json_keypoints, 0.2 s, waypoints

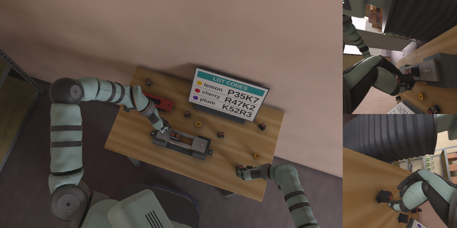R 350 -275 910, 35 31 -88, -58 81 6, 20, tips 12 17 104, 13 63 105, 5 36 63. L 408 80 1010, 31 -39 -87, 73 69 -5, 8, tips 13 -25 104, 13 -53 105, 6 -37 53. Base. Camera 101 -63 2256, 27 10 -96, 32 -95 -1
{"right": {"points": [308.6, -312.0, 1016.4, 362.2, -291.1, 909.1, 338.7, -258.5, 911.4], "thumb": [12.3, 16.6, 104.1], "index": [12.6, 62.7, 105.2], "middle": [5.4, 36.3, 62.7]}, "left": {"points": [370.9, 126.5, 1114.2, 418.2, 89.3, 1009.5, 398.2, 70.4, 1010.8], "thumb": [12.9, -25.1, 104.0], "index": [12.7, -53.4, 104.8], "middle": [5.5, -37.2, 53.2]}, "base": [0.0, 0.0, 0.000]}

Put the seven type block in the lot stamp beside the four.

{"right": {"points": [308.6, -312.0, 1016.4, 362.2, -291.2, 909.2, 338.7, -258.4, 911.4], "thumb": [12.4, 16.4, 104.1], "middle": [5.4, 36.4, 62.3]}, "left": {"points": [374.9, 114.8, 1121.7, 412.1, 68.3, 1017.0, 395.5, 57.1, 1018.0], "thumb": [14.0, -40.2, 98.9], "index": [14.8, -38.8, 99.7], "middle": [5.4, -37.2, 53.8]}, "base": [0.0, -0.1, 0.000]}
